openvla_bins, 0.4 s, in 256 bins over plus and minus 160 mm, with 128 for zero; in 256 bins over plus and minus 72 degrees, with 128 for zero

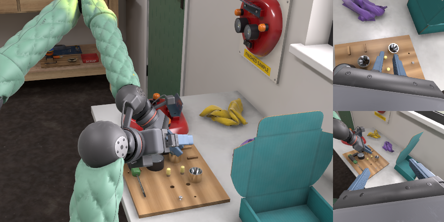R -5 71 967, 52 5 86, 85 -17 -50, 110. L 36 113 1334, 66 69 28, -11 46 -88, 25. Camera 1608, 4 -88 -47

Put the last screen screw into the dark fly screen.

128 128 128 128 128 128 255 131 167 71 128 134 132 58
